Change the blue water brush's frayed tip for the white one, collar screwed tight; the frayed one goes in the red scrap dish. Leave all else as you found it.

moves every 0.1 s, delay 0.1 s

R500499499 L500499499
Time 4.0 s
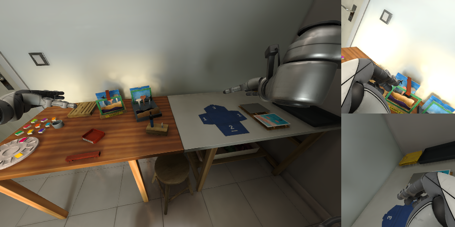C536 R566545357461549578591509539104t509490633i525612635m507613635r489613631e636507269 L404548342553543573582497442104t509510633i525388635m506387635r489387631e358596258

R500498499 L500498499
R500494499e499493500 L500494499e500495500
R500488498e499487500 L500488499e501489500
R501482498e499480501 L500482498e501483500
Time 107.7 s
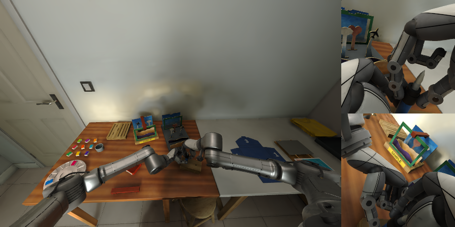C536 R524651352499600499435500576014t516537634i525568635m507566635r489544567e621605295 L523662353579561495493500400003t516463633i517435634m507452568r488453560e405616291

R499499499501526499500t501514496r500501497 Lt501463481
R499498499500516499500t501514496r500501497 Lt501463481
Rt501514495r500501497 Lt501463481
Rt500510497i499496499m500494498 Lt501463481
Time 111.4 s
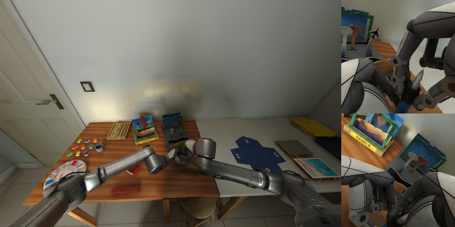C536 R524651352500600500469500595014t516537634i526568635m507567634r488546560e613616293 L523662353579561495493500400003t517462633i518435634m507452568r488453560e405616291

R499498499500493500500i501501500m500501500 Lt500464482
R499499499500485500500m500501500 Lt500464481
R500499500500477500500t500500499i500501500m500501500 Lt500464481
R500499500500471500500t500499500i499502500m500503500 Lt500464482
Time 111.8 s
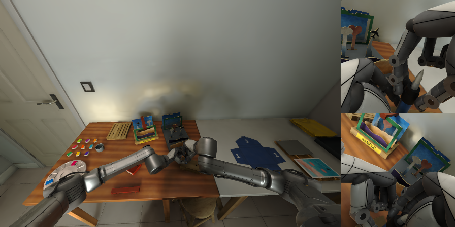C536 R524651352500600500459500591017t516535634i527569636m507568635r488546560e615613294 L523662353579561495493500400003t517462633i518435634m507452568r488453560e405616291

R500499499500467501500t500497500i499503500m500504500 Lt500464482
R500499499500467501500t500498501i499498500m500500501r501498508 Lt500464482
R500499499500471501500t500503501i499494500m500496501r501497512 Lt500464482
R500498500500477501500t501504500 Lt500464482
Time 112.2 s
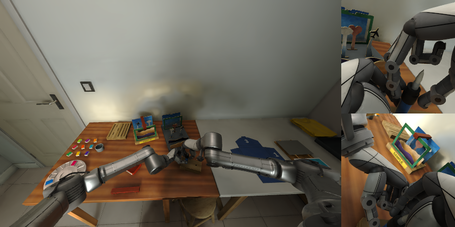C536 R524652353501600500424500565022t516533634i526571636m507571635r489545562e623600298 L523662353579561495493500400003t517462633i518435634m507452568r488453560e405616291

R500498499500486501500i500498500m500495500 Lt500464482
Rt501509497i499495498m500497498r500501500 Lt500464482
R499499498500504500500t502518494i498490496m500493496r500500497 Lt500464482
R499499499500512500500t502519493i498489496 Lt500464482
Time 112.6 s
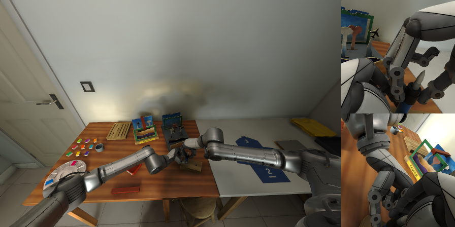C536 R525651353500600500412499548015t516536634i526567636m507567635r489544571e625593300 L523662353579561495493500400003t517462633i518435634m507452568r488453560e405616290

R499499499500517500500t501517494r500500497 Lt500464482
R499499498500518500500t501517494m499493497r500500497 Lt500464482i506538478
R499499498500518500500t501517494r500500497 Lt500464482
R499499498500518500500t501517494r500500497 Lt500464482
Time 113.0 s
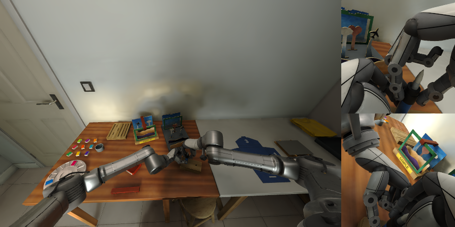C536 R524651353499600500423500564014t516537634i526567635m507566635r489544567e623599297 L523662353579561495493500400003t517462633i518435634m507452568r488453560e405616291

R499499499500518499500t501520493i498488496m500492497r500501497 Lt500464482
R499499498500518499500t502522492i498487496m500491496r500501497e489517498 Lt500464482
R499498499501518499500t502525490i498486495m500490495r500501497 Lt500464482
R499499499501518500500t502525490 Lt500464482
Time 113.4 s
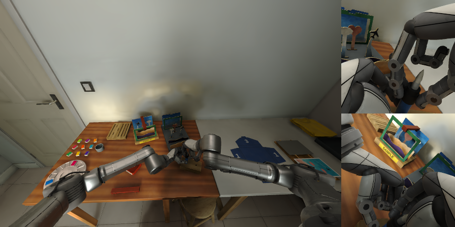C536 R524651353499600500445500583014t516537634i526567635m507566635r489544563e619609294 L523662353579561494493500400003t517462633i518435634m507452568r488453560e405616291

R499499499500517500500t502525490r500501498 Lt500464482
R499499498500517499500t502524491m499490496 Lt500464482
R499498499500512499500t502524490r500502499 Lt500464482
Rt502524490 Lt500464482
